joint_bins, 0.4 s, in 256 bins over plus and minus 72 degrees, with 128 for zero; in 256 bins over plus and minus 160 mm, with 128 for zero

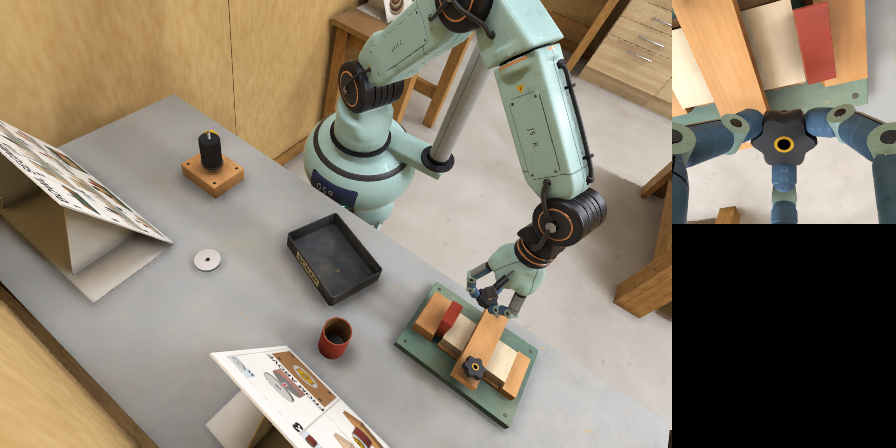R joints -61 28 97 -9 51 -155, 247 447 984, 1 0 -100, -75 -66 0, 31, tips 0 -23 146, 21 11 146, -20 12 146. Torso joints 280. Base. Camera 757 289 1609, -59 -22 -77, -51 85 16

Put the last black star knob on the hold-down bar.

120 136 118 127 131 116 28 128 128 128 128 128 128 128 128 128 128 128 128 128
